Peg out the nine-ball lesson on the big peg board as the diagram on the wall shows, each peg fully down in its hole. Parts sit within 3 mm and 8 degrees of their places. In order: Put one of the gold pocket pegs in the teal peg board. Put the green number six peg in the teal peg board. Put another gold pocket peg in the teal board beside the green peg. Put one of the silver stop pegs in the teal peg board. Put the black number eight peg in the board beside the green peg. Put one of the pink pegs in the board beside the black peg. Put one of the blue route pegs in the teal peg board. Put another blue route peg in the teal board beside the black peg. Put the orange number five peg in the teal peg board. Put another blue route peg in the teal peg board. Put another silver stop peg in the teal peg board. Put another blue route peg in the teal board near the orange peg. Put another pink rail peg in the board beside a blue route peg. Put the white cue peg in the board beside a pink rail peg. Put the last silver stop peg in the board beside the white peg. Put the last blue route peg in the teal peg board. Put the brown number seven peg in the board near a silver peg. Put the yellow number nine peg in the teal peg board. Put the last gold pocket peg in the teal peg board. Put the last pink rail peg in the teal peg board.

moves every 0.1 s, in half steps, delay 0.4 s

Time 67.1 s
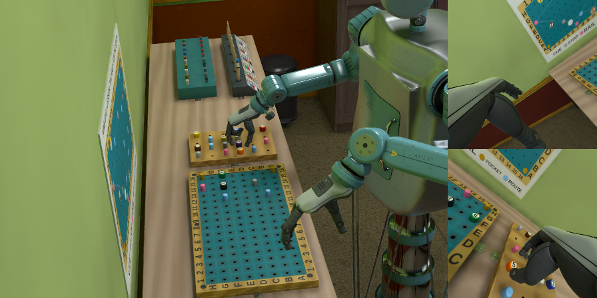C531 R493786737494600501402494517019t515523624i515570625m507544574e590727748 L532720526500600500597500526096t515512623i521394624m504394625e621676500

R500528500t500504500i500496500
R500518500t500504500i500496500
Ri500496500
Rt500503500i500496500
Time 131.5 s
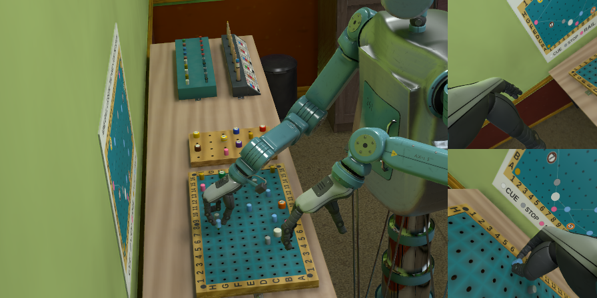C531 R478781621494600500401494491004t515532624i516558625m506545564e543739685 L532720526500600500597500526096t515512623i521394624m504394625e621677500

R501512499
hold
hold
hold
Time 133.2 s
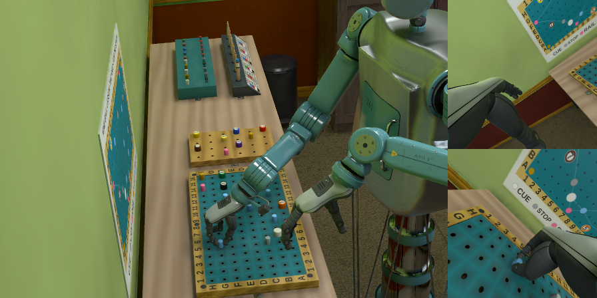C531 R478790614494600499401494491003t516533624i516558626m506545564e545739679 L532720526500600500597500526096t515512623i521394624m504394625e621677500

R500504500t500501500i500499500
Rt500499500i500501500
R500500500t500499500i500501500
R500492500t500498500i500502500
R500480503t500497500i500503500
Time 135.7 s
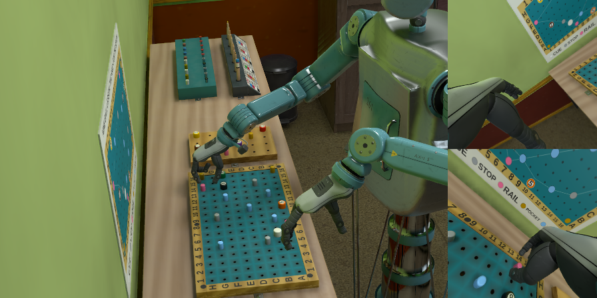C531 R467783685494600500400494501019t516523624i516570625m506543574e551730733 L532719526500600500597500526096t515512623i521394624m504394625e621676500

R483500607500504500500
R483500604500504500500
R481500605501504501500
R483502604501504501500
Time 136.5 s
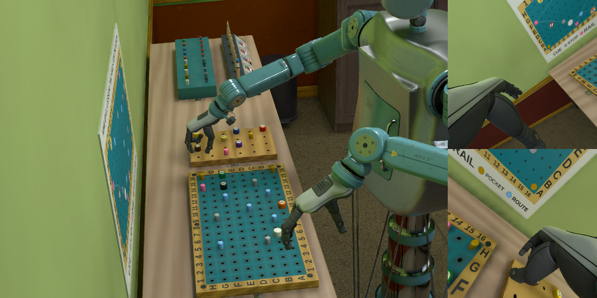C531 R460783730494600500400494507019t516523624i516570625m506543574e554716749 L532719526500600500597500526096t515512623i521394624m504394625e621677500

R499510513
hold
hold
hold
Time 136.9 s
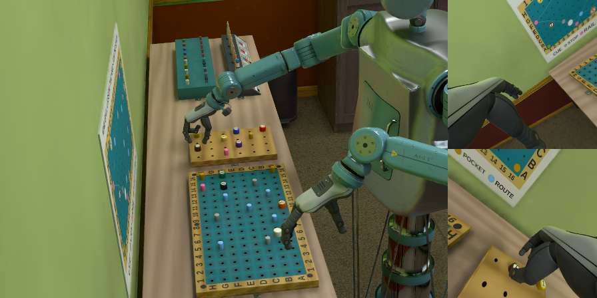C531 R458785744494600500401494508019t516523624i516570625m506543574e553714749 L532720526500600500597500526096t515512623i521394624m504394625e621677500

R500516500t499505500i499496500
R500528500
R499528499i500496500
R499518501t500504500i500495500
Rt500504500
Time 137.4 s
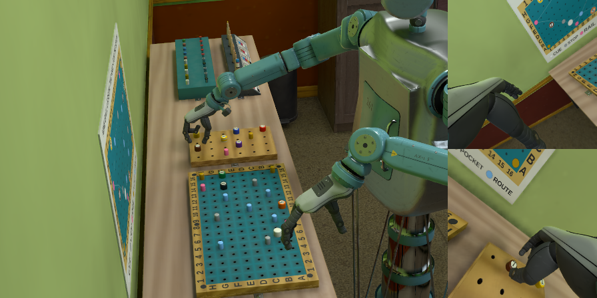C531 R458786745494600500401494508019t516523624i516570625m506543574e552715748 L532720526500600500597500526096t515512623i521394624m504394625e621677500

Rt500504500i500495500
R500500500t500499500i500497500
R500498500t501503499i501496499m500500499
R500488500t501507498i501493498m500500497
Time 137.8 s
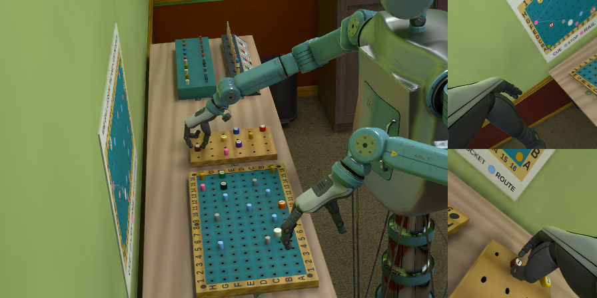C531 R458791745494600500401494508010t515529624i515565625m506543574e551717746 L532720526500600500597500526096t515512623i521394624m504394625e621677500

R500476500t501508498i501494498
R501462496t501509498i501494498m500500497
R505458486m500500497
R511462464m500500497
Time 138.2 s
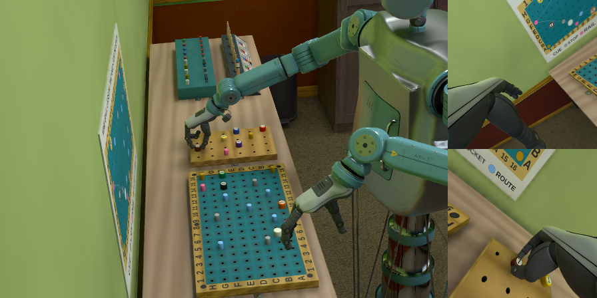C531 R458790745494600500401494508008t515529624i516562625m507543573e552717746 L532720526500600500597500526096t515512623i521394624m504394625e621677500

R520474440t500507498i501493498m500500497
R527484416
R533496400m500500497
R534500393e508526486
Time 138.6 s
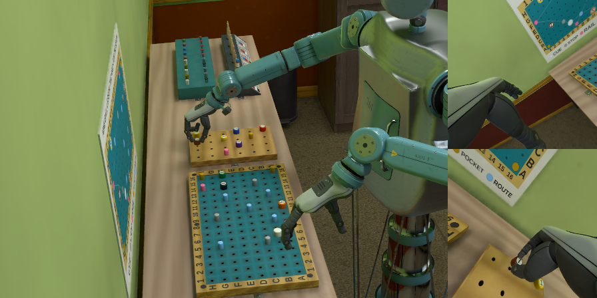C531 R459782742494600500401494508008t515530624i516563625m507544569e554713750 L532719526500600500597500526096t515512623i521394624m504394625e621677500

R536502391e503530479
R536500391m500501498
R536500391
R536500391
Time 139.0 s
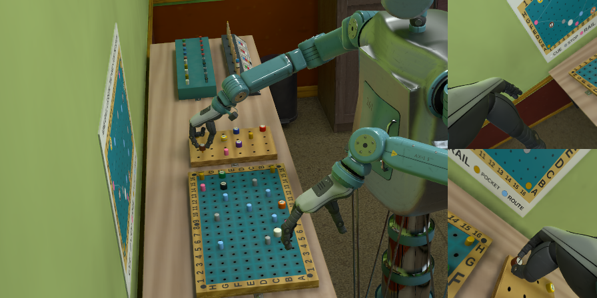C531 R465780722494600500401494508008t515530624i516562625m507544566e557717749 L532719526500600500597500526096t515512623i521394624m504394625e621677500

R536502391
R534502393
R534502393
R536500391e486540435
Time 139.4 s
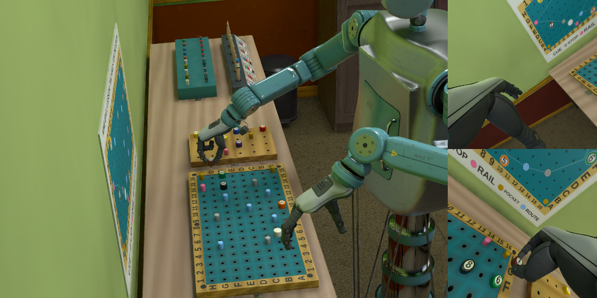C531 R472780699494600500401494508008t515530624i516562625m507545564e557725742 L532720526500600500597500526096t515512623i521394624m504394625e621676500

R536500391e485536431
R534500393
R536500391
R536500391
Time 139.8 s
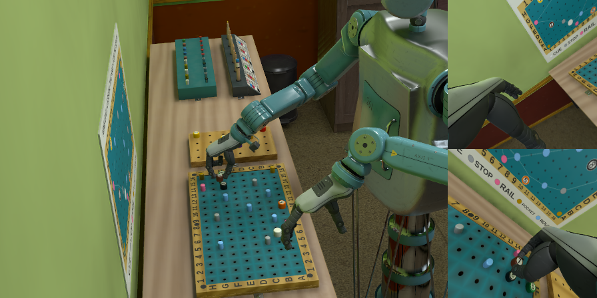C531 R480781676494600500401494509008t515530624i516562625m507545564e556735730 L532720526500600500597500526096t515512623i521394624m504394625e621676500

R536500391
R534500393e493516411
R534502393e494510412
R534500393e497506410
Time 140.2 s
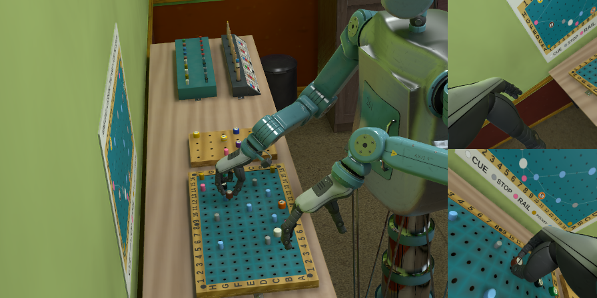C531 R487781653494600500401494508008t515530624i516562625m507545564e554742713 L532719526500600500597500526096t515512623i521394624m504394625e621677500

R536500391e502502407
R536500391e504496405
R534500395t502507498e504490408
R531506408e493482425
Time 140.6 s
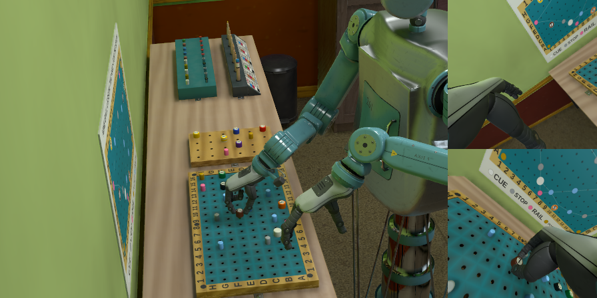C531 R494781630494600500401494509008t515530624i516562625m507545564e553745694 L532720526500600500597500526096t515512623i521394624m504394625e621676500

R524512427e480476446
R515518451e478478465
R509522470e484484479
R507524484e487490491
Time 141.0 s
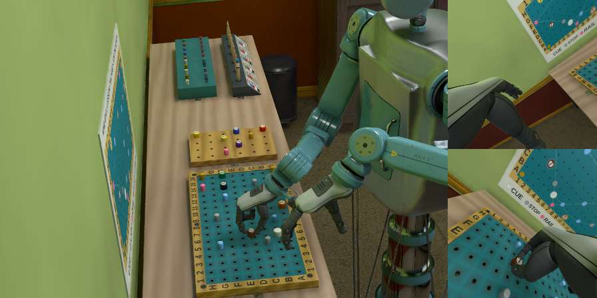C531 R501781608494600501401494508008t516530624i516562625m507545564e553743675 L532720526500600500597500526096t515512623i521394624m504394625e621676500

R504520493e490494496
R500512500
hold
hold
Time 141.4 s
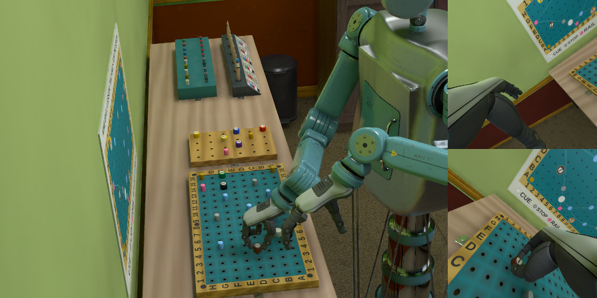C531 R503785601494600501401494508008t516530624i516562625m507545564e549739670 L532720526500600500597500526096t515512623i521394624m504394625e621676500

hold
R500502500
R501504501e494498500
R501506501e490494502
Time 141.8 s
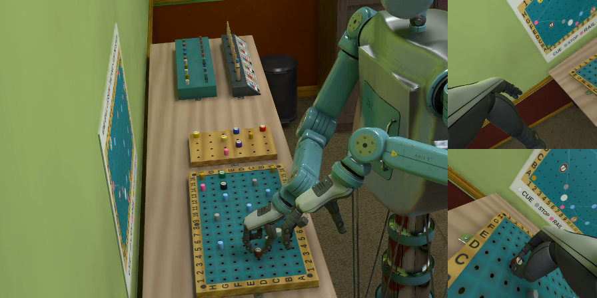C531 R503787601494600500401494508008t516530624i516562625m507545564e548739670 L532720526500600500597500526096t515512623i521394624m504394625e621676500

R500506500t500507499e487494502
R500506500e489494500
R499506501e489494500
R499508501e492494500
R500510500e493496499
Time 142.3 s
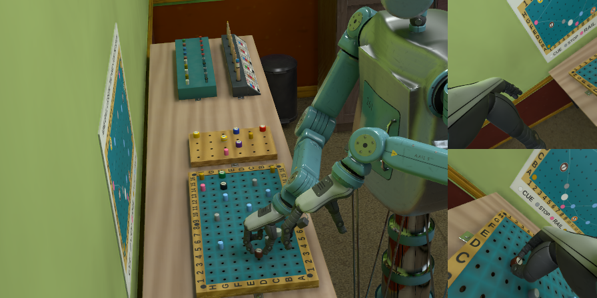C531 R504788601494600500401494508008t516530624i516562625m507545564e547738671 L532719526500600500597500526096t515512623i521394624m504394625e621676500

R500510500e493496499
hold
R500502500
hold
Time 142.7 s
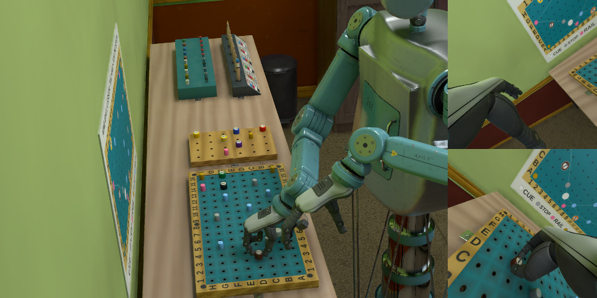C531 R504790601494600500401494508008t516530624i516562625m507545564e545737671 L532719526500600500597500526096t515512623i521394624m504394625e621676500

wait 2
Re511506497
Re521514495
R500502500t500505499i500495499e524514495
R500504500t500502500i500498500e511508497
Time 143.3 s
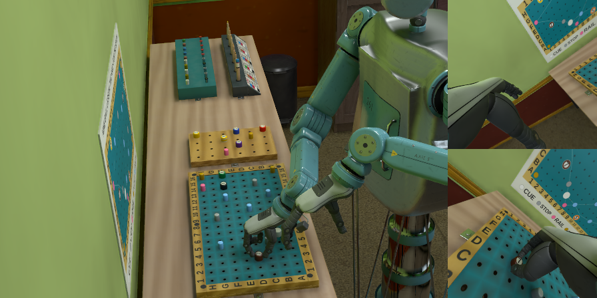C531 R504790601494600500401494508008t516530624i516562625m507545564e544736671 L532720526500600500597500526096t515512623i521394624m504394625e621676500

R500506500t500499500i500501500e499500499
Rt500499500
R499500501t500498500i500502500
R500490500t500497500i500502500
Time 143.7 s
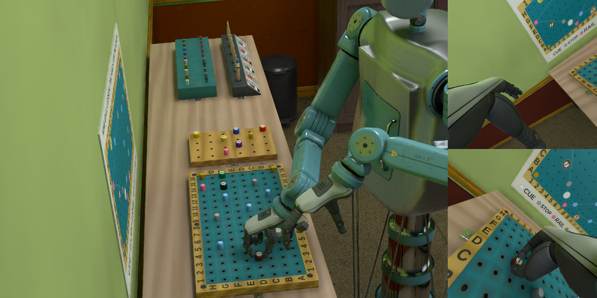C531 R504791601494600500401494508009t516530625i515563625m507545564e548739670 L532720526500600500597500526096t515512623i521394624m504394625e621677500

R500478500t500494500i500506500m500500502e486492503
R499468507t500495500i500505500m500498504e482490511
R496464516500498500500t500497500m500499507e484496520
R494470536501494499500m500500506e485502543
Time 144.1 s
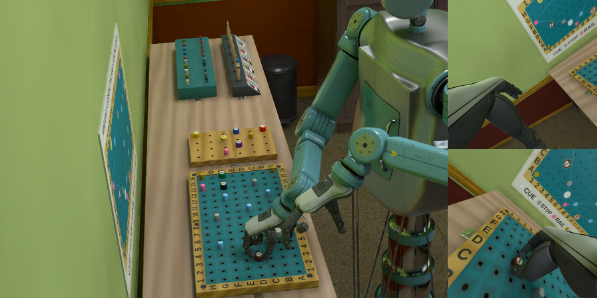C531 R503791601494600500401494508011t515528625i515565625m507545564e547738671 L532720526500600500597500526096t515512623i521394624m504394625e621677500

R491478560501492499500m499501505
R486488585500492500500
R484498602500492500500m500500502
R483500610500492500500
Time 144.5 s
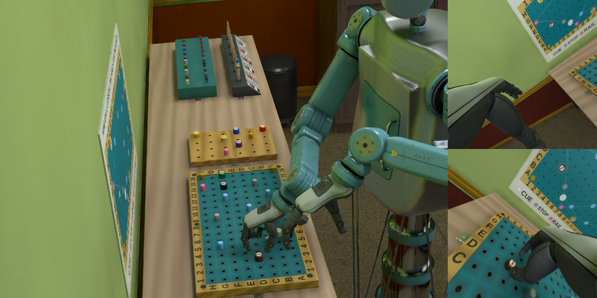C531 R503785603494600500400494507018t515523625i515570625m507543570e544737676 L532720526500600500597500526096t515512623i521394624m504394625e621677500

R483500610500492500500m500500501
R483502610500490500500
R483502610501490499500
R480500610500492500500
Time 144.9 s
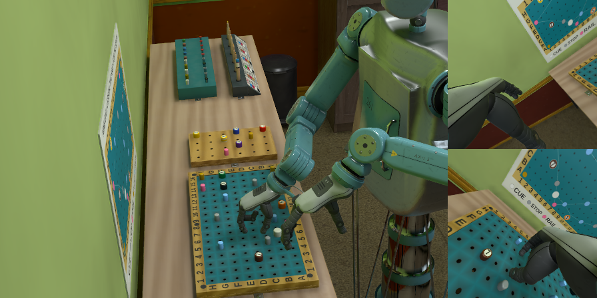C531 R500782622494600500400494501019t515523625i515570626m506544573e543739697 L532720526500600500597500526096t515512623i521394624m504394625e621676500

R480500610500492500500
R483502610500492500500e515446601
R483502610500492500500e515438596
R483502610501492499500e519434588
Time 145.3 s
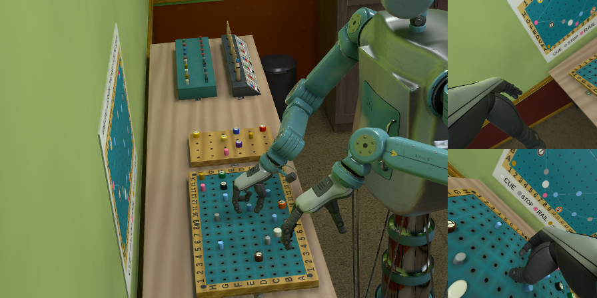C531 R497782645494600499400494494019t515523625i515570626m506544574e545734720 L532720526500600500597500526096t515512623i521394624m504394625e621676500

R483500610501492499500e523430578
R483500610500492500500e524426571
R483500610500492500500
R483500610500492500500
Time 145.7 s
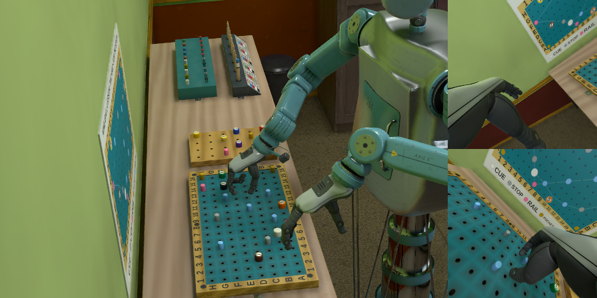C531 R493783668494600499401494488019t515523625i515570626m506544574e549722741 L532720526500600500597500526096t515512623i521394624m504394625e621677500

R480500610500492500500
R483502610500492500500
R483500610500492500500
R483500610500490500500
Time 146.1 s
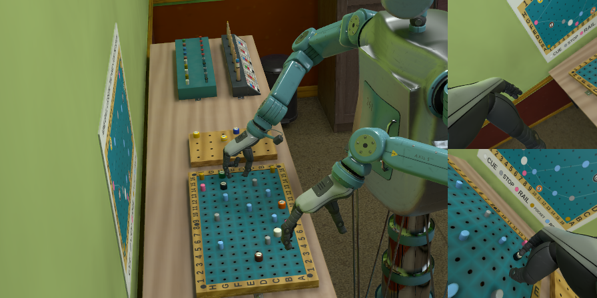C531 R490783691494600499402494482019t515523625i515570626m506544574e555706754 L532720526500600500597500526096t515512623i521394624m504394625e621677500

R481502605500490500500
R485500587500494500500
R488500568500496500500
R491500557500494500500
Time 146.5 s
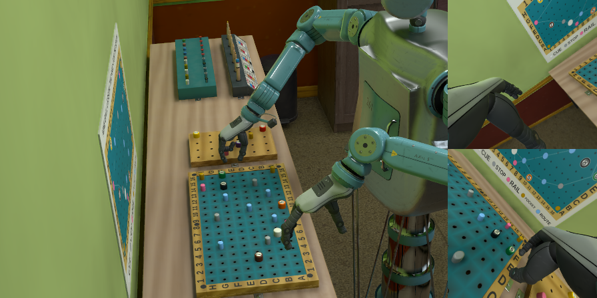C531 R486783714494600499403494476019t515523625i515570626m506544574e558693760 L532719526500600500597500526096t515512623i521394624m504394625e621677500

R492500553
R493500540500496500500
R495502528
R495500526
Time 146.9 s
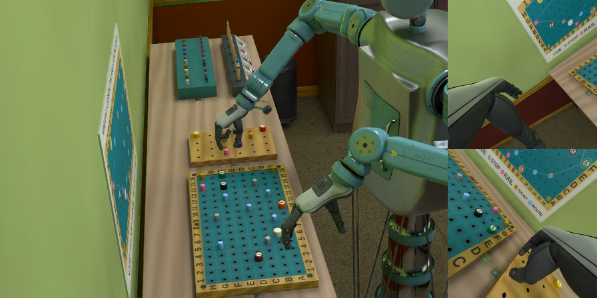C531 R484783732494600498404494471019t515523625i515570626m506544574e559688762 L532720526500600500597500526096t515512623i521394624m504394625e621677500

R497500524
R495500526500498500500
R495502526500496500500
R495502526
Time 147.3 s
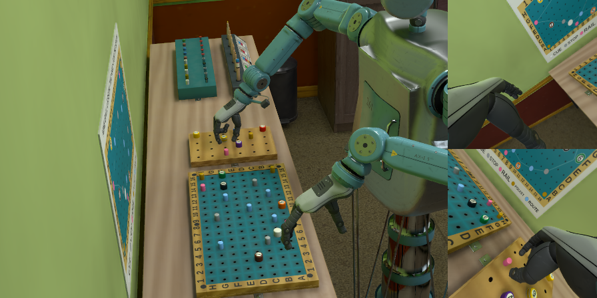C531 R482783740494600498405494469019t515523625i515570626m506544574e558687762 L532720526500600500597500526096t515512623i521394624m504394625e621677500

R497500524
R497500527500498500500
R493504543500496500500
R491510557500496500500
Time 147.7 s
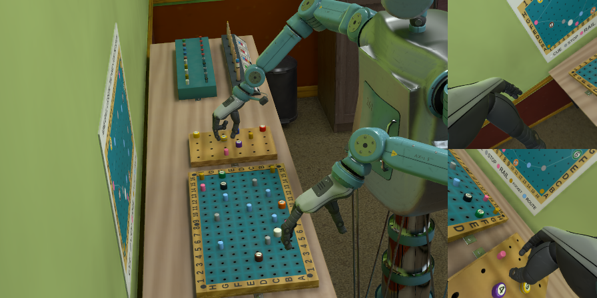C531 R481783745494600499405494468019t515523625i515570626m506544574e559688762 L532720526500600500597500526096t515512623i521394624m504394625e621677500

R492514550
R494516530
R498510511
hold
